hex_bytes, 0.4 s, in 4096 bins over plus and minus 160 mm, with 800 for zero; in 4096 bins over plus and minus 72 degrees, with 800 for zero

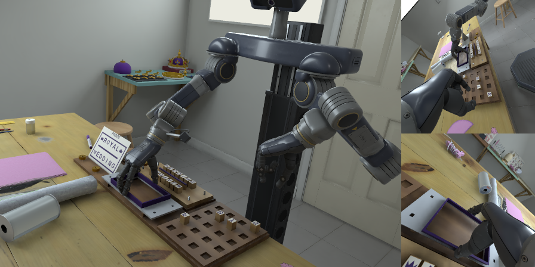R -131 483 905, 0 100 0, -75 0 -67, 94, tips 15 -7 124, 24 103 125, 6 101 125, -10 40 61, -21 40 55. L 208 346 737, 0 100 0, 87 0 -50, 13, tips 15 -27 124, 15 -67 126, 7 -44 74, -10 -40 66, -21 -39 59. Base. Camera 530, 3 32 95, 99 -10 0

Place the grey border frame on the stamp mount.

8A36D45988008008002CD8097F17FC7F77F380080080080080280B7D07F78077DF7FF800801800800800DC4800800800800800800800800800800800800800800800800800800
